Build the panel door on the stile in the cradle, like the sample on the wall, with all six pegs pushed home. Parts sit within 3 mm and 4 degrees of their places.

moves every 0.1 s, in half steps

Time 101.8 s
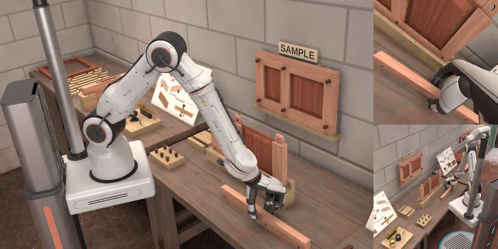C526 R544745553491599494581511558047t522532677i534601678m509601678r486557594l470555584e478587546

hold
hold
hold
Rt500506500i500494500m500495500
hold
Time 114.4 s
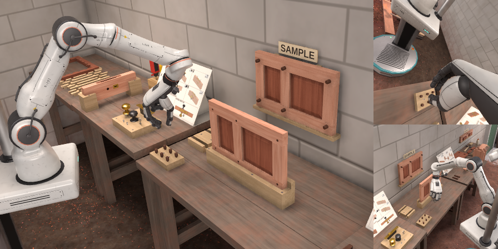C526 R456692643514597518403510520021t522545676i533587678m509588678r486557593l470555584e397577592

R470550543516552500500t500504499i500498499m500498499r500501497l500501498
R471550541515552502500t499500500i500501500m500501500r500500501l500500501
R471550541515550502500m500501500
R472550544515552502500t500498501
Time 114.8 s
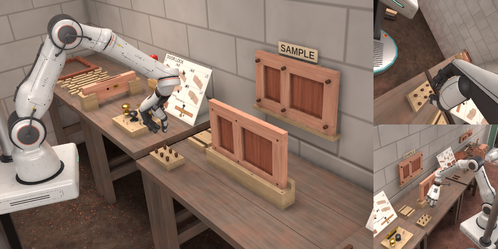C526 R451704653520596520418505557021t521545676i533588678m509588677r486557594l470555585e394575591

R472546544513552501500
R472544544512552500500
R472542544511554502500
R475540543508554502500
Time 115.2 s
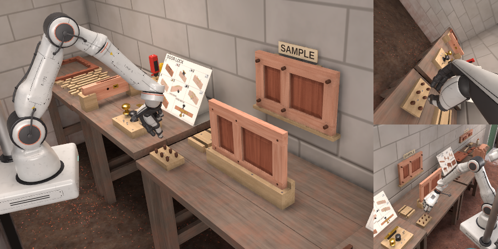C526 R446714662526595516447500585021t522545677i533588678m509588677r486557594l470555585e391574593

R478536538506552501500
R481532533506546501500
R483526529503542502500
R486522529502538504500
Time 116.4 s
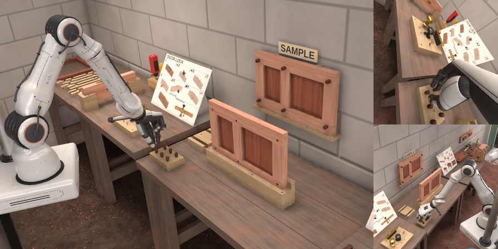C526 R439733676522597496517500598021t522545677i533588678m509588677r486557594l470555585e388578608

R500508500
hold
hold
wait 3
R498504499
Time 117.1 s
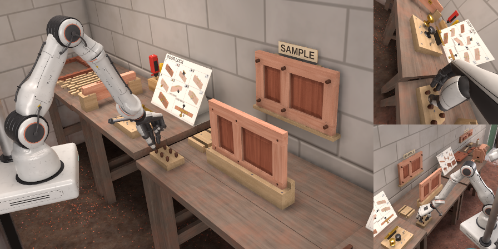C526 R439734676522597496517500599021t522545677i533588678m509588677r486557594l470555585e388579609

R498510499
R498516499
R499520497
R498524496
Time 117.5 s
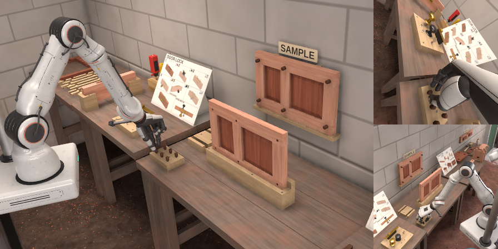C526 R439737676522597496517500599021t522545677i533588678m509588677r486557594l470555585e390582611

R499522497
R498516499
R500510500
R498504499
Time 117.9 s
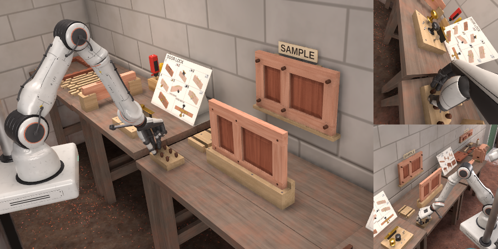C526 R439741676522597496517500599021t522545677i533588678m509588677r486557594l470555585e392584613

hold
hold
Rt500505500i500496500m500496500
hold
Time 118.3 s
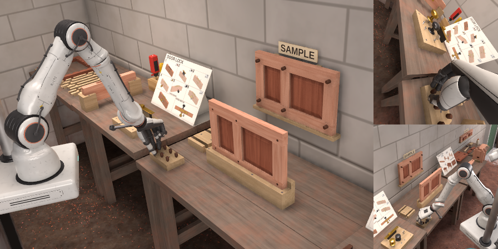C526 R439742676522597496517500599017t522547677i533586678m509586678r486557594l470555585e392584613

Rt500505500i500495500m500496500
Rt500504500i500495500m500496500
Rt500504500i500495500m500496500
Rt500504500i500495500m500496500
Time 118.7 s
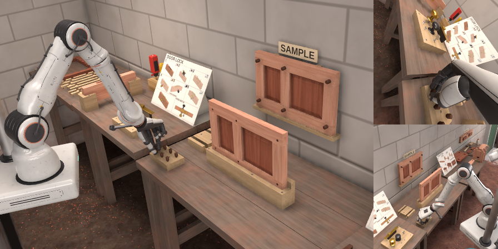C526 R439742676522597496517500599008t522552677i533580678m509582678r486557594l470555585e392584613

Rt499500500i500495500m500501500
Rt499501500i500499500m500499500
Rt500509497i499497498m500496498r500500498l501500498
Rt502517495i499495498m500492497r500500496l501500496
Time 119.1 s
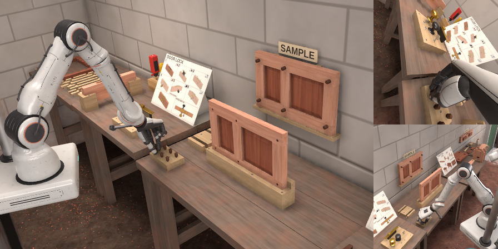C526 R439742676522597496517500599005t521553677i533578678m509581678r486557593l470555584e392584613

Ri499494498r500500496
Rr500500496l501501496
R499494497m499491496r500500496l501501496
R499488497i499494498r500500496
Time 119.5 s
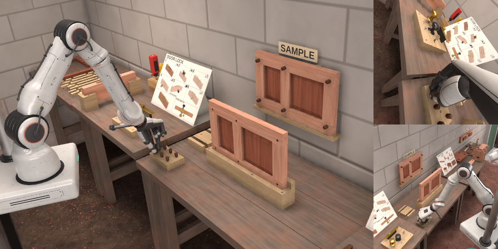C526 R439741676522597496517500599003t522555676i534577678m509581678r486557588l470556579e392584613

R499470497r500501496l500501497
R498448499r500501496l500501497
R501430498502502501500t502515495i498495498m500491496r500501496l500501497
R507420495507506504500t502517494i498494498m500490496r500501496l500501497
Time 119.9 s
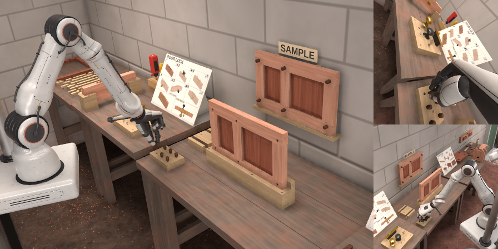C526 R439730676522598497518498598002t522555676i533576678m509581678r486558583l470558575e387578608

R524424486517518510500t502519493i498493497m500489495l500501497
R544438477534536517500m499488495r499502498l500501498
R555462470544546524500t502519493i498492497m499487494l500501499
R556482468547548523500r499502499
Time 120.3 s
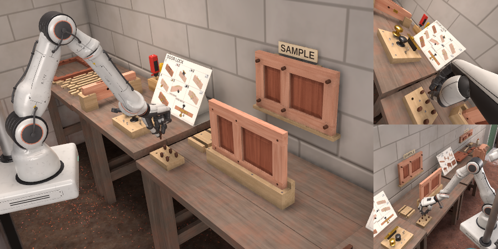C526 R448718673511598519545478587001t522556676i533576677m508581678r486559580l469559573e386573599

R553496469546546520500
R551506468544548516500
R547510467543546514500
R543514467542546511500
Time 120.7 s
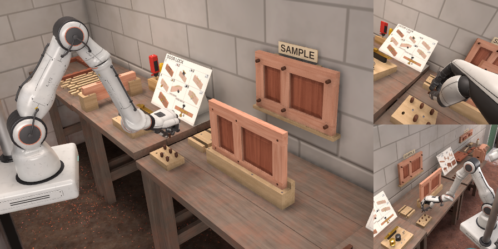C526 R457718669509590543571463561001t523556676i533576677m508581678r485560580l469559573e396579597

R540516468539546509500
R537518468538546511500
R534518469538544511500
R533520468535544507500
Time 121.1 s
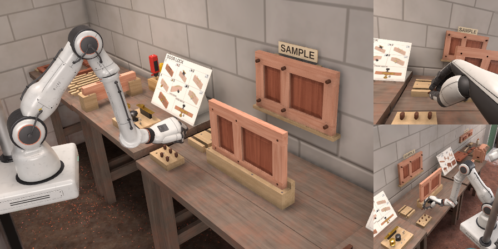C526 R466720663520575563588458522001t523556676i533576677m508581678r485560580l469559573e406588600

R531520467535544507500
R526520467535542507500t500519493r500501499
R527520465534542506500
R526522464535542504500
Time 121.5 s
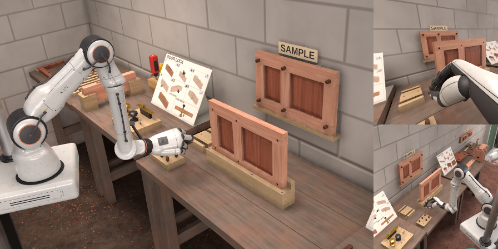C526 R475724656539557572591464479001t522556676i533575677m508581678r486561580l469559572e412599607

R525522466536542505500
R523524465535542504500
R523524465536542502500
R522526462538544502500
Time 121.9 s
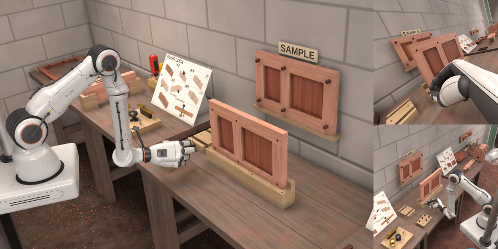C526 R481728649559539571580477445001t522556676i533575677m508581678r486561580l469559572e414610616

R526528464542546499500
R529530466545548498500
R538528478539542497500
R547520500529530498500
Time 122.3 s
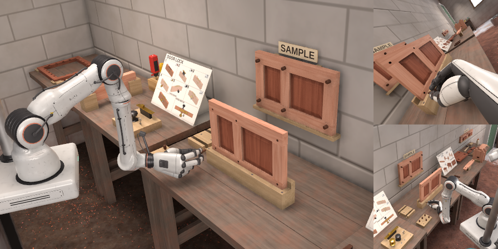C526 R488732643578520560562495421001t522556676i533575677m508581678r486561580l469559572e413623626

R542512511514518499500
R526504511
R511500504
R503498502
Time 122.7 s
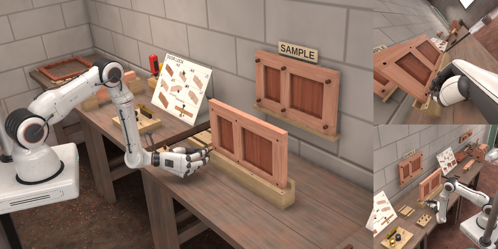C526 R495733645582516555555500417001t522556676i533575677m508581678r486561580l469559572e413626627

hold
Rt499518494m500487494
hold
R500498500
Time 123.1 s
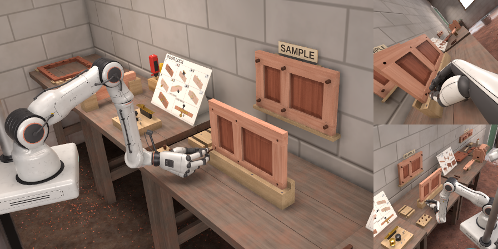C526 R495733645582516554555500417001t522555676i533575677m509581678r486561580l469559572e413626627

R501498505503498499500
R505498507504498498500
R506500506
R508502502501500498500
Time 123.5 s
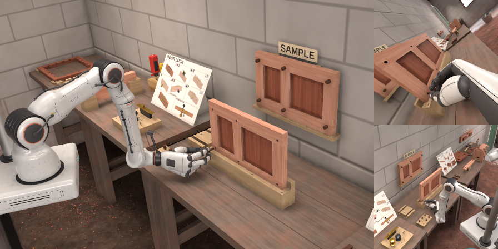C526 R497733647582514555556500417001t522555676i533575677m509581678r486561580l469559572e413627628

R509502501
R509502501
R507500500
R506500501
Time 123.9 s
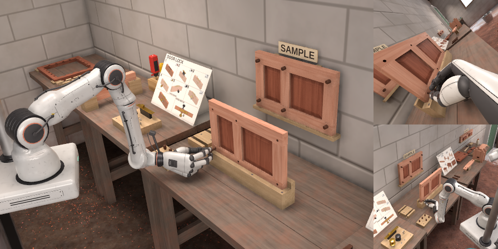C526 R499734648582514555556500417001t522555676i533575677m509581678r486561580l469559572e414628627

R507498504
R509498505
R509498505t499519493i498494498
R507498504
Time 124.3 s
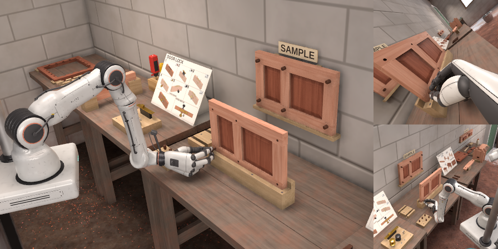C526 R500734649582514555556500417001t522555676i533575677m509581678r486561580l469559572e414629627

R505498503
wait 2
R503498502t499510497i499497499m500494497
R503498499t500501500i500499500m500499500
Rt500499500i500501500m500501500
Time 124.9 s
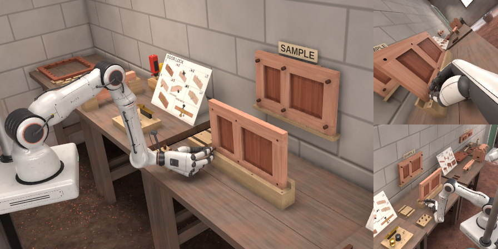C526 R500734649582514555556500417002t522554677i533575678m509581678r486561580l469559572e414629627

R501498498t500499500i500502500m500502500
R498498496t500499499i500503500m500503500
R494498494t500498499i500503499m500504500
R489498491t500492499i501512500m500509500r500500504l501498503
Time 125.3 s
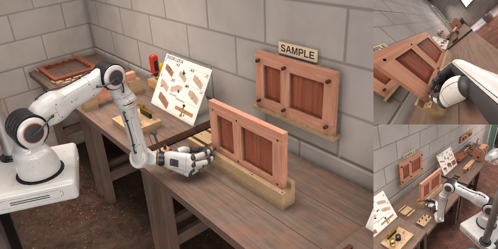C526 R500734648582514555556500417009t522551676i534579677m509585677r486561580l469559572e414629627

R480498486t499491500i500512500r500499506l501497505
R465496477498498499500t499494501i500507501m500503501r500495507l501497508
R453492473494492499500t500499501m500498501r500497508l500499505
R452486488479478500500t500501500m500497500r500501505l500500504
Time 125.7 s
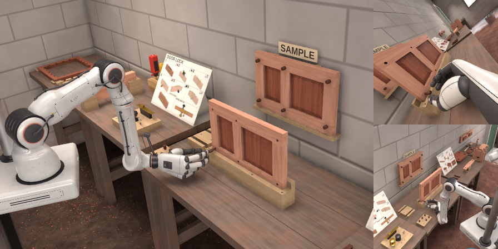C526 R492734644580517558560497420023t521544677i534588678m509589678r486557589l469556580e414627627

R456480509462462501500r500501505l501500502
R466478526456456500500r500500503l501500502
R476478532460458497500l501500502
R482480536463458497500r500499502l500500502
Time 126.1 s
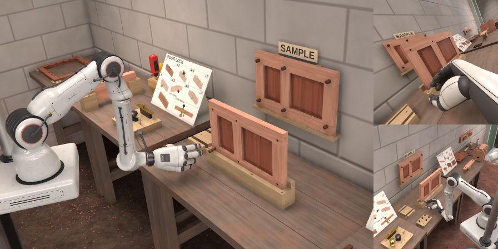C526 R484731651560537571580476445021t521545676i534588678m509588678r486557593l470556583e416618619

R482482536464460495500
R480484535465460496500l500499501
R480484535465460496500
R481482533465460493500
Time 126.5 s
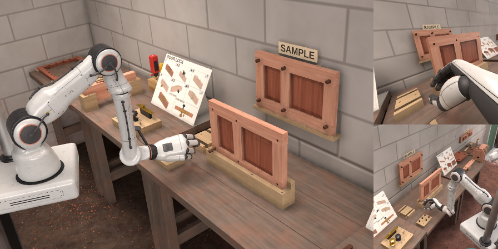C526 R480729658543552574590464474021t521545676i534588678m509588678r486557594l469555584e416608611

R477484531465460493500
R476486532465460493500
R476486532466458491500
R475486531466458491500
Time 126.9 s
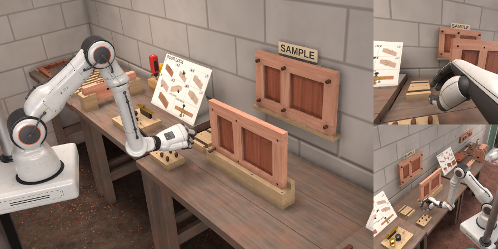C526 R473727666523571567589456516021t521545676i534588678m509588678r486557594l469555584e414599605

R473484530464458490500
R473484530462458489500
R471486529462458489500
R468488530460456488500
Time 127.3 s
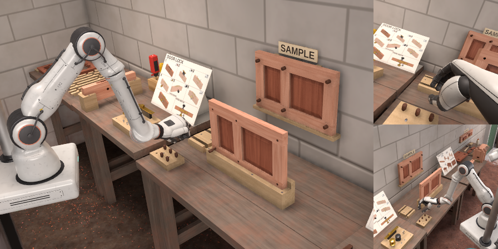C526 R467726673511586549575460553021t521545676i534588678m509588678r486557594l469555584e407590602

R464490530459456487500
R463490532457458486500
R458494531458456485500
R453500533456454481500
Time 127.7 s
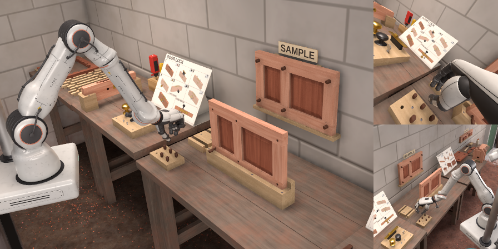C526 R458726678509597523548476585021t521545676i534588678m509588678r486557594l469555584e399583603

R450512531456456481500
R452528530458458480500
R455542525463464481500
R471546513478478487500
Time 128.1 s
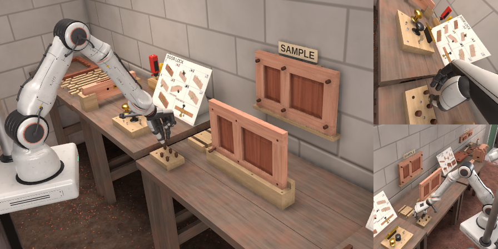C526 R449734683521598497519499598021t521545676i534588678m509588678r486557594l469555584e393583611

R486542504
R498534496
R501524498
R501516498
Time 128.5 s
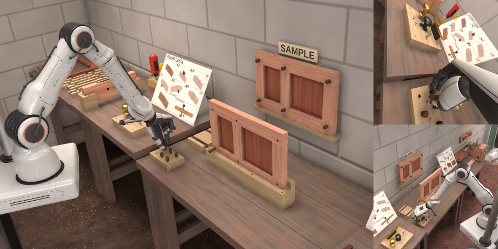C526 R448740683521598496517500598021t521545676i534588678m509588678r486557594l469555584e395587615

R498508499
R498504496
hold
R499498497
hold
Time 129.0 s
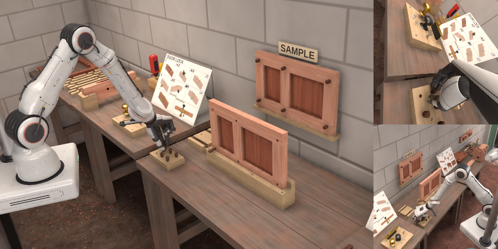C526 R448742683521598496518500598021t521545676i534588678m509588678r486557594l469555584e396588615

hold
hold
R500498500
hold
hold
R499498497
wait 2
Rt500504500i500495500m500495500
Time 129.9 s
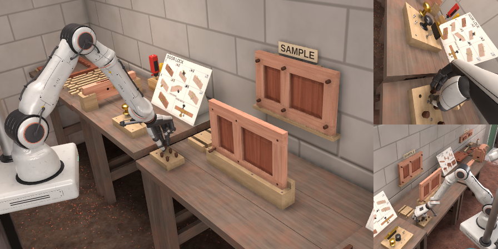C526 R448742683521598496518500598021t521545676i534588678m509588678r486557594l469555584e396589615

hold
Rt500504500i500495500m500495500
Rt500504500i500495500m500495500
Ri500495500m500495500
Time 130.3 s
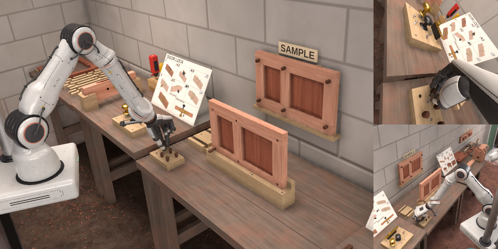C526 R448742683521598496518500598011t522550676i534582678m509582678r486557594l469555584e396589615

Rt500504500i500494500m500495500
Rt500499500i500494500m500495500
Rt500501499i500499499m500499499
Rt501509497i499497498m500497497r500501498l501501499
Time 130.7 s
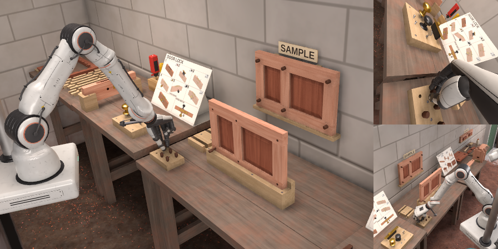C526 R449742683521598496518500598006t522549677i534577679m509578678r486557594l469555584e396588615

Rt501518494i498495497m500494496r500500496l501501496
Rt502522493i498491497m500491496r500500496
Rt501519494r500500496l501501496
R499494497t501515495i498492497m499492496r500500496l501501497
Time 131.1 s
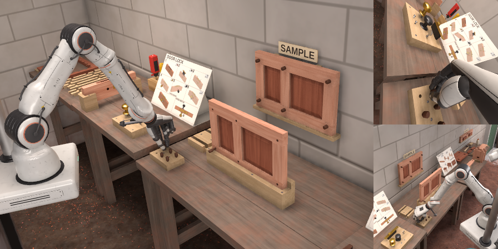C526 R448742683521598496518500598002t522554676i534578678m509578678r486557590l470556580e396589615

R499486497t500511497i498493498m499493497r500500496l501501497
R498470499r500501496l500501497
R498448499500498500500r500501496l500501497
R502432497502500501500t500512496r499501496l500501497
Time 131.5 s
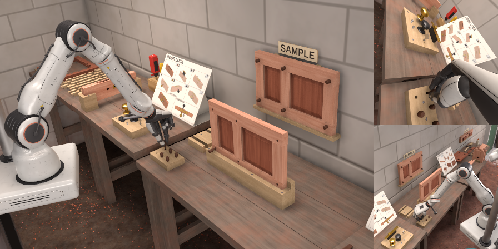C526 R448736683522598497517500599003t522553676i534577678m509578677r486558585l470558576e394585613

R507428492503506502500t501515495i498493497m500493497r499501496l500501497
R522440478513518510500t501517494i498492496m500492496l500501497
R545454459526538522500t501518494i498491496m500491496r500502498l500501498
R561478443537550531500r500502498
